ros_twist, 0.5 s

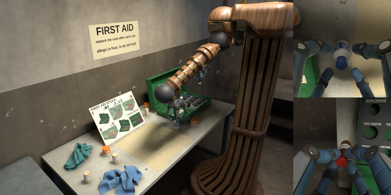R 458 -439 1019, -3 -21 -98, 78 61 -15, 18, tips 0 -18 178, 19 0 178, 0 20 178, -19 0 178. L 377 204 893, 0 0 -100, -62 79 0, 62, tips 0 41 179, 41 0 179, 0 -41 179, -41 0 179. Base. Camera -279 1429 1678, 56 -73 -40, -81 -59 -5

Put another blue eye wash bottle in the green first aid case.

right_twist: {linear: {x: 0.000, y: 0.000, z: 0.000}, angular: {x: 0.00, y: 0.00, z: 0.00}}
right_gripper: {position: 0.003}
right_thumb: {thumb_x: 0.001, thumb_y: -0.002, thumb_z: 0.001}
right_index: {index_x: 0.000, index_y: 0.000, index_z: 0.000}
right_middle: {middle_x: 0.002, middle_y: -0.002, middle_z: -0.002}
right_ring: {ring_x: 0.000, ring_y: 0.000, ring_z: 0.000}
left_twist: {linear: {x: 0.000, y: 0.000, z: -0.055}, angular: {x: 0.00, y: 0.00, z: 0.00}}
left_gripper: {position: 0.061}
left_thumb: {thumb_x: 0.000, thumb_y: 0.000, thumb_z: 0.000}
left_index: {index_x: 0.000, index_y: 0.000, index_z: 0.000}
left_middle: {middle_x: 0.000, middle_y: 0.000, middle_z: 0.000}
left_ring: {ring_x: 0.000, ring_y: 0.000, ring_z: 0.000}
cmd_vel: {linear: {x: 0.000, y: 0.000}, angular: {z: 0.000}}
